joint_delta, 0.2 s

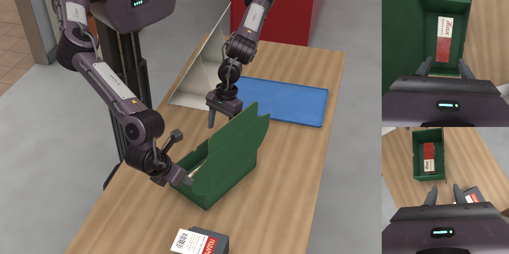R joints 87 30 -118 38 -63 56 9, 615 -266 234, -7 57 -82, 99 12 0, 40. L joints 66 21 -83 83 -70 -16 61, 487 -12 169, 4 -26 -97, -99 -12 -1, 66. Torso joints 868. Base. Camera 1316 -760 1168, -60 45 -66, 64 77 -5

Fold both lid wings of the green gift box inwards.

R500501501501500500500500 L557582502605465556544477 B500500500
